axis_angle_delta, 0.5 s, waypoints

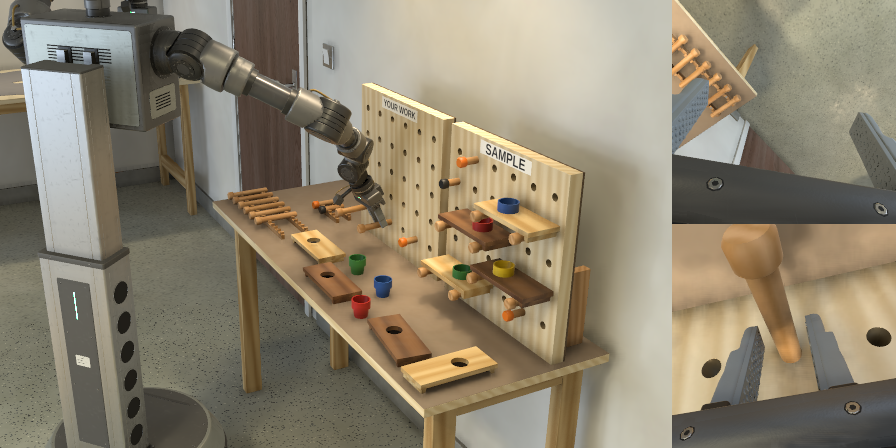R 482 -622 95, 33 -29 -90, 66 75 0, 34. L 373 106 588, 0 0 -100, 0 100 0, 110. Base. Camera -1809 -1429 1076, 86 35 -38, 38 -92 -1

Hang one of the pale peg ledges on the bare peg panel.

right position: -1.1 4.4 5.0; rotation: 0.04 0.07 1.00 25.8; gripper: 7.6
left position: -0.1 0.0 0.0; rotation: -0.52 -0.86 0.02 0.1
base: 0.0 0.0 0.0
